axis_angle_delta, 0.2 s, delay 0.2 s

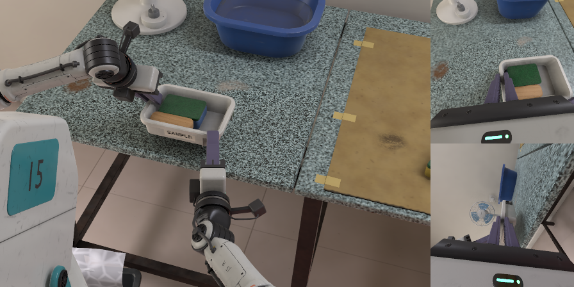R 507 352 79, 45 89 0, 0 0 -100, 11. L 448 530 82, 47 34 -81, 70 -71 11, 12. Camera 79 -492 1004, 33 63 -70, 89 -46 0

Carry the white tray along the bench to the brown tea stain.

right position: -4.6 2.2 -1.2; rotation: 0.23 0.00 0.97 1.1; gripper: 0.0
left position: -4.5 2.0 -1.2; rotation: -0.89 0.10 -0.44 0.3; gripper: 0.0
